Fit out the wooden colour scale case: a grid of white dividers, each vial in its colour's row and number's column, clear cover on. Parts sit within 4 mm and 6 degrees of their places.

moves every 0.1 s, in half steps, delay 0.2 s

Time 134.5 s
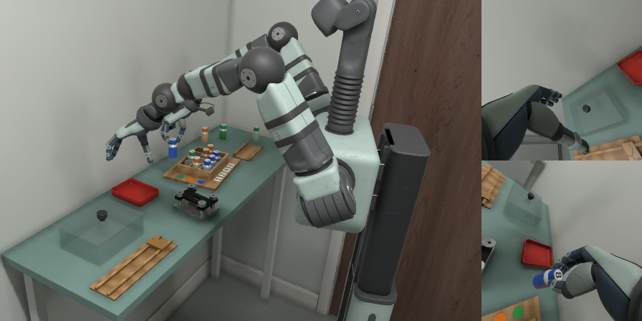C527 R450665603497600499407497464016t513525604i520553605m504554605r492536547e532577608 L434643521500600500599500486081t513510603i518411604m503411605r489410602e511567476

hold
hold
hold
hold
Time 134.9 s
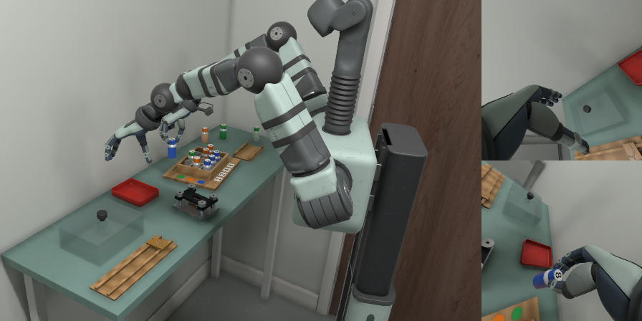C527 R452665605496600499407496464017t511524604i520552605m506554605r492536547e533577608 L436642523499600500599501486081t513510603i518411604m503411605r489410602e511567477

hold
R519500515t503516495i498492497m499493497
R536502535500498500500
R553504554
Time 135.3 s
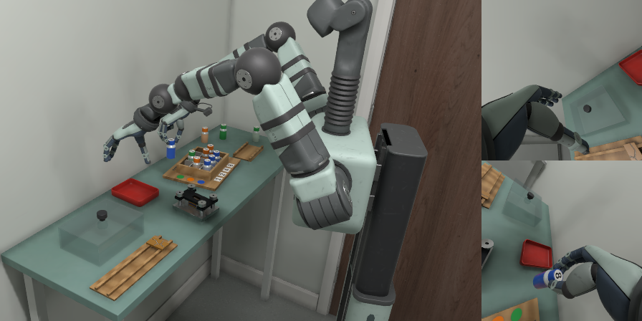C527 R451665604497600499407497464017t511524604i520552605m506554605r492536547e533577608 L434643522500600500599500486081t513510603i518411604m503411605r489410602e511567477

R564508569500498500500t502517494i499491497m500492497
R571510577498496499500t502518494
R571510579
R571508579500496500500
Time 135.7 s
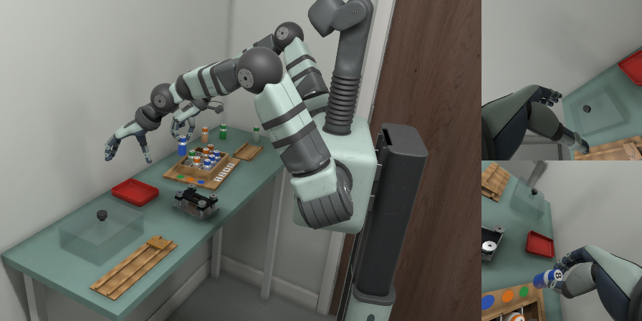C527 R463667617497600499407496462017t512524604i519553605m505554605r492536547e543578616 L435642523500600500599500486081t513510603i518411604m503411605r489410602e511567477

R571508577500496500500
R569510575e522516520
R568510574501498498500e502512511
R557510565501496498500e490514508
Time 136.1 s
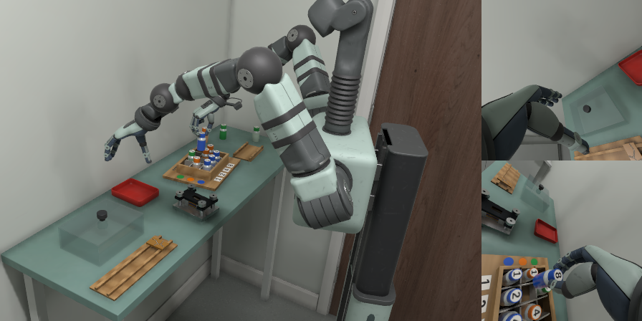C527 R478669635497600498408496460017t512524604i520553605m506554605r492536547e552581621 L435642523500600500599500486081t513510603i518411604m503411605r489410602e511567477

R546510549e494518513
R531512532
R519510515
R511506505
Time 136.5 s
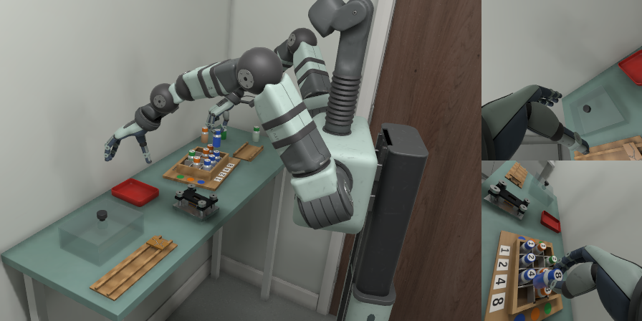C527 R489672648498600498409497458017t512524604i520553605m506554605r492536547e551583623 L435642523500600500599500486081t513510603i518411604m503411605r489410602e511567477

hold
hold
hold
hold
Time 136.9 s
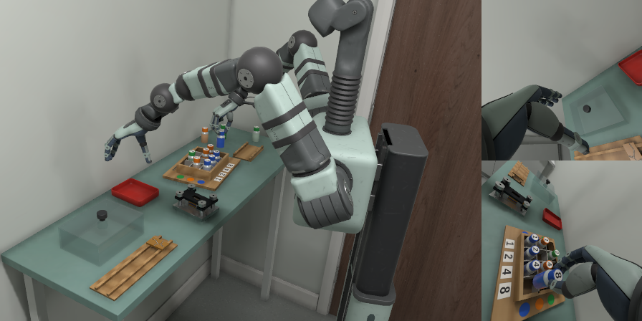C527 R491673650498600498409497458017t512524604i520553605m506554605r492536547e552584624 L435642523500600500599500486081t513510603i518411604m503411605r489410602e511567477

Rt503518494
hold
R501496496
hold
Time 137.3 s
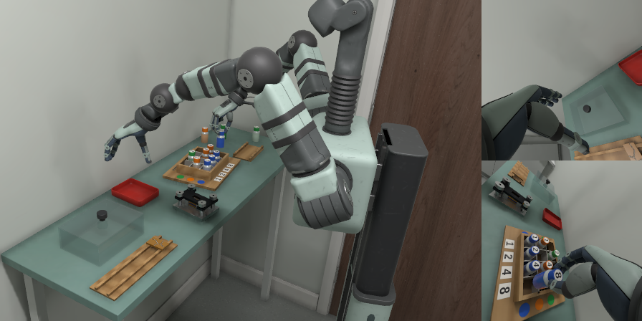C527 R490673650498600498409497458017t512524604i520553605m506554605r492536547e552584624 L435642523500600500599500486081t513510603i518411604m503411605r489410602e511567477

hold
R502498497
R504500498
R504514498503498500500
R506530499506498499500
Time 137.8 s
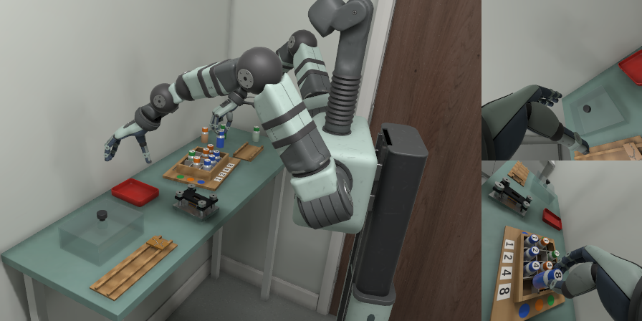C527 R490673649498600498409497458017t513524604i520553605m506554605r492536547e552584624 L435642523500600500599500486081t513510603i518411604m503411605r489410602e511567477

R503546500
R501554498
R503554500
R504546498
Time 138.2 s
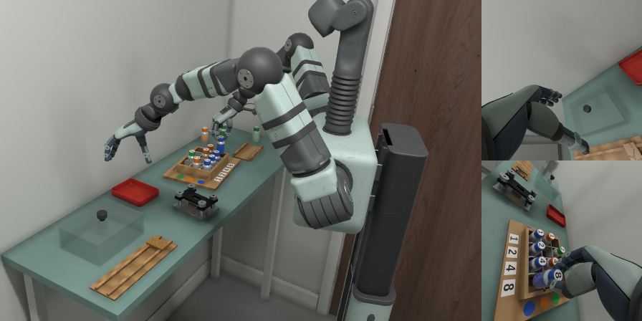C527 R490681650498600500410498457017t513524604i520553605m506554605r492536547e549587625 L435642523500600500599500486081t513510603i518411604m503411605r489410602e511567477

R504530498
R502516497
R501506496
hold
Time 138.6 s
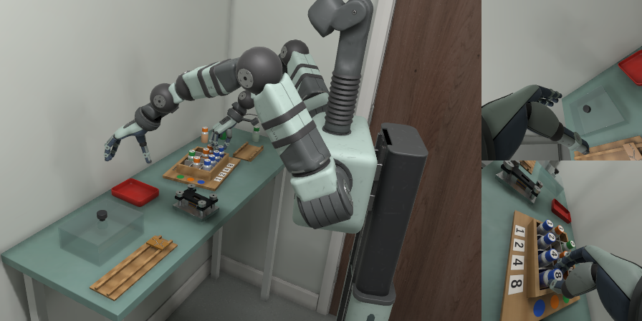C527 R491690650498600500410498457017t513524604i520553605m506554605r492536547e547593628 L435642523500600500599500486081t513510603i518411604m503411605r489410602e511567477

hold
hold
R503502500t502509498i499495499m500496499
Rt500501500i500500501m500499500
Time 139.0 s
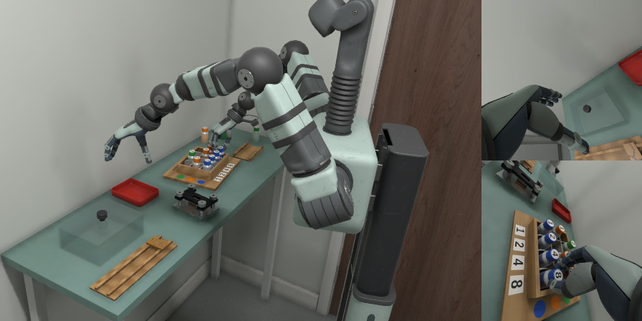C527 R490690650498600500410498457017t513524604i520553605m506554605r492536547e547594629 L435642523500600500599500486081t513510603i518411604m503411605r489410602e511567477

R502504497t500499500i500501500m500501500
hold
R504502498t500500499i500501499m500501500
R504496498t500499500i500501500m500501500
R504478498t500496500i500506500m500505500
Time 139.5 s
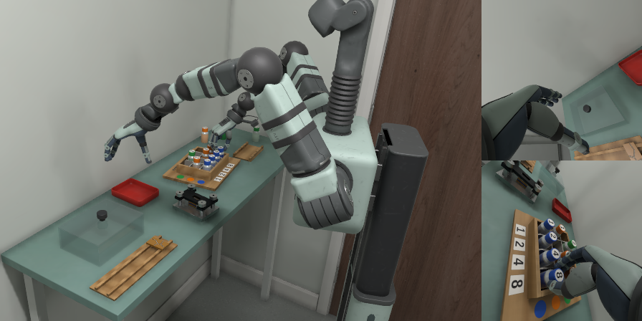C527 R490691650498600500410498457021t513522604i520554605m506555605r492536547e547594629 L435642523500600500599500486081t513510603i518411604m503411605r489410602e511567477

R506460502500504500500t500493500i500508500m500508500r500499504
R519458511500518500500t500495500i500506500m500506500r500498505
R533470523500530500500t500498500m500502500r500498506
R543484533500536500500r500499505e508480489
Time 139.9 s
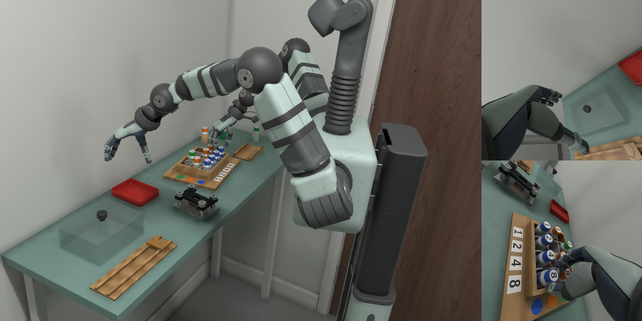C527 R491686651498600500408498460031t513517604i520561605m506561605r492535549e548591628 L435642523500600500599500486081t513510603i518411604m503411605r489410602e511567477

R546492535500540500500e490484486
R546496535500540500500e485488487
R545498534502538501500e493492493
R545498534503538500500e492494494
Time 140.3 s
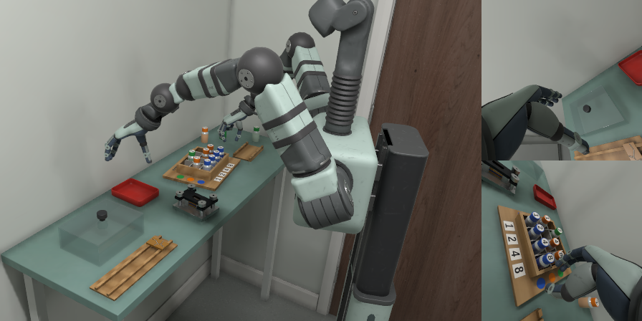C527 R500683658498600500401498487033t513516604i520562605m506562605r492534555e550586625 L435642523500600500599500486081t513510603i518411604m503411605r489410602e511567477

R546498535500538500500e495496497
R546496535500538500500
R546498535500540500500e501498498
R545498534502540501500e492500497
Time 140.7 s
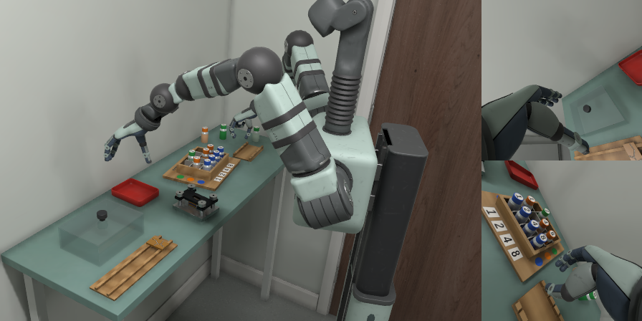C527 R511683667498600501402498519033t513517604i520562605m506562605r492534555e549584623 L435642523500600500599500486081t513510603i518411604m503411605r489410602e511567477

R545498534503538500500
R545498534501538498500
R546498535500538500500
R548498533502538501500e492506501
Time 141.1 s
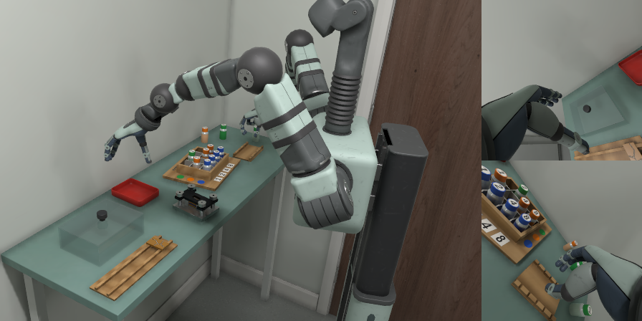C527 R519683674499600502410498543033t513517604i520562605m506562605r492534555e549584623 L435642523500600500599500486081t513510603i518411604m503411605r489410602e511567477

R545498534502538501500e483508500
R545498534500538500500
R545498534500538500500
R546498535500540500500
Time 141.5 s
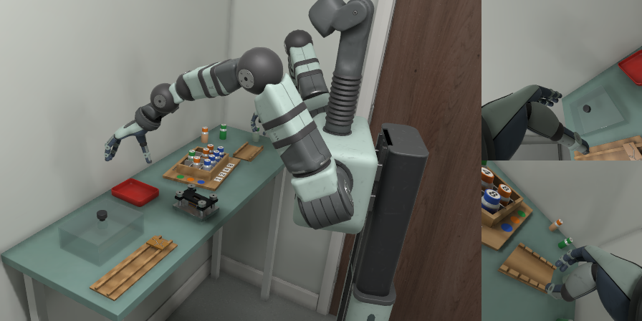C527 R529683683499600503428497569033t513517604i520562605m506562605r492534555e548584623 L435642523500600500599500486081t513510603i518411604m503411605r489410602e511567477

R546498535502540501500
R545498534502538501500
R545498534500538500500
R545500534500538500500
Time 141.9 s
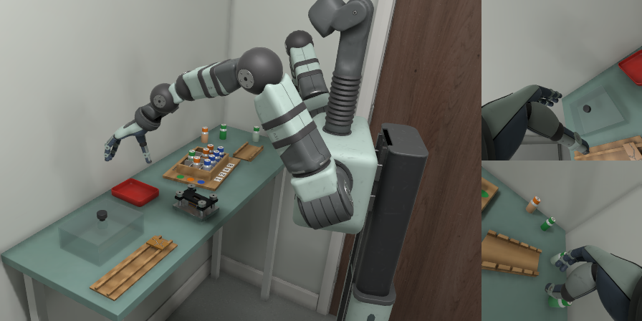C527 R538683690499600503448497585033t513517604i520562605m506562605r492534555e549585623 L435642523500600500599500486081t513510603i518411604m503411605r489410602e511567477

R545504534500538500500
R544514531502538501500
R539522528503538500500
R525524517501528498500
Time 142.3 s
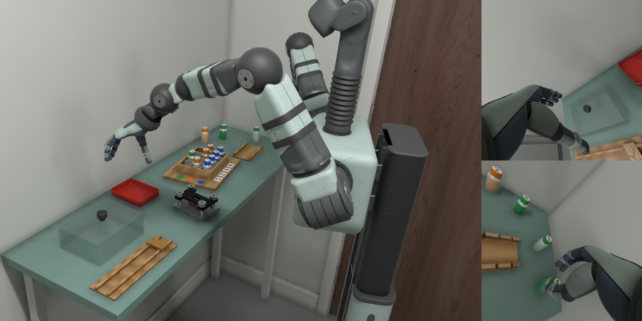C527 R547684698499600503474497597033t513517604i520562605m506562605r492534555e549586625 L435642523500600500599500486081t513510603i518411604m503411605r489410602e511567477

R513520506500516500500
R506510499
hold
hold
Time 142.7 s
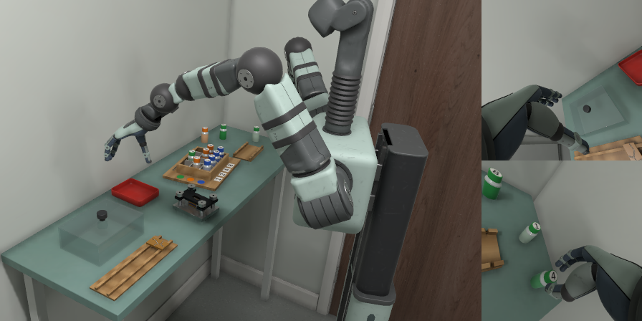C527 R552689701500600503492497600033t513517604i520562605m506562605r492534555e549591627 L435642523500600500599500486081t513510603i518411604m503411605r489410602e511567477

R504508501
R507520505
R507522505
R504518501
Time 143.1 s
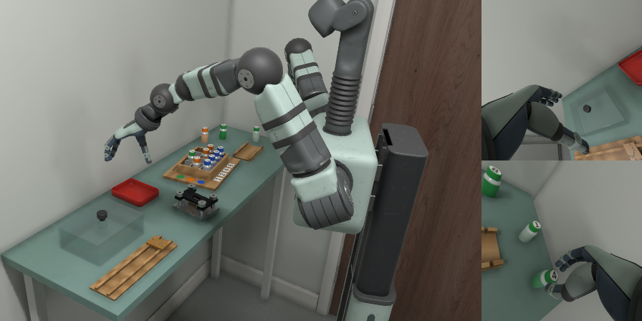C527 R552691702500600503492497600033t513517604i520562605m506562605r492534555e550591628 L435642523500600500599500486081t513510603i518411604m503411605r489410602e511567477

R501508498
hold
hold
hold
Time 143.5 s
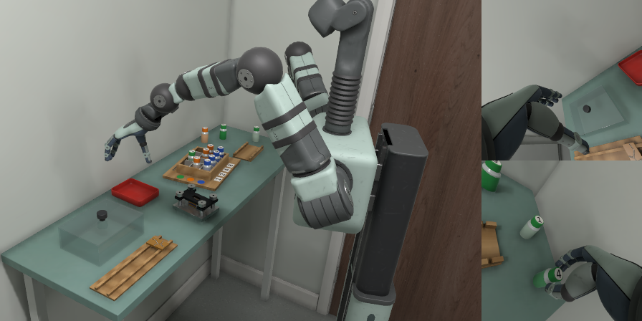C527 R552694702500600503492497600033t513517604i520562605m506562605r492534555e550595630 L435642523500600500599500486081t513510603i518411604m503411605r489410602e511567477

Rt500501500i500498500m499499500
Rt500505500i500495500m499495500
hold
Rt500504500i500495500m500496500
Rt500504500i500495500m500496500
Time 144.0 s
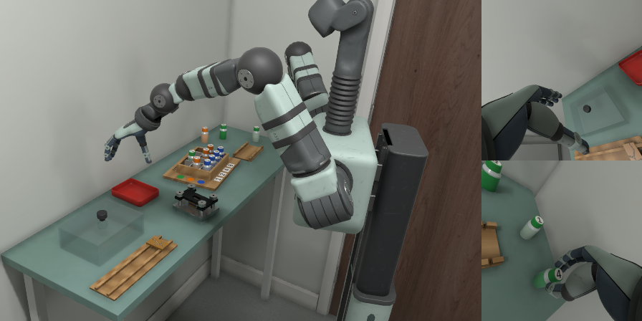C527 R552694702500600503492497600028t513519604i520559605m505559605r492534555e550595630 L435642523500600500599500486081t513510603i518411604m503411605r489410602e511567477

Ri500495500m500496500
Rt500504500m500496500
Rt500503499m500499499
Rt501511497i499495498m500497498r500500498
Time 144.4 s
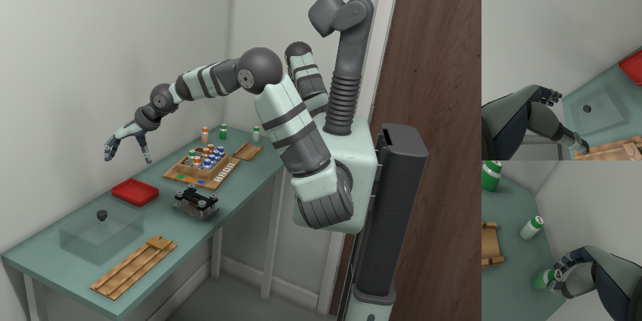C527 R552694702500600503492497600020t513522604i520554606m505555605r492534555e550595630 L435642523500600500599500486081t513510603i518411604m503411605r489410602e511567477

Rt502518494i498491497m500493497
R502494497t502519494r500500497
R502478497i499490497m500491497
R501456498r500500498
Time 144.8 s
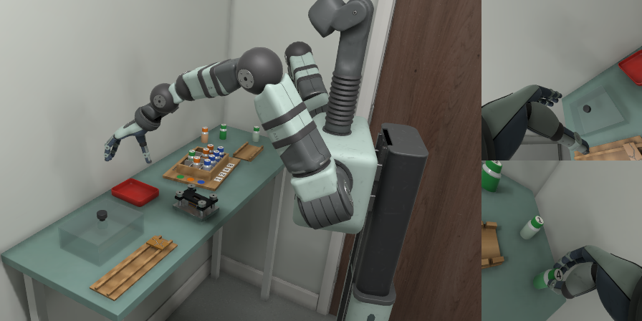C527 R552694702500600503492497600017t513524604i520554605m505554604r492534553e550595630 L435642523500600500599500486081t513510603i518411604m503411605r489410602e511567477

R498426496i499489496r500500498
R488408489r500500498
R467412474500496500500
R443432460500492500500t502519494i498491497r500500498
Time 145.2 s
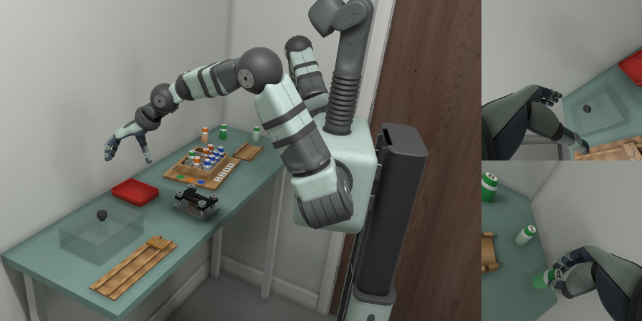C527 R552683702500600503491497600016t513524604i521553605m505554605r492534551e549589627 L435642523500600500599500486081t513510603i518411604m503411605r489410602e511567477

R422462448500490500500
R414486442500490500500
R412496441498490499500r500501499
R412496441500490500500
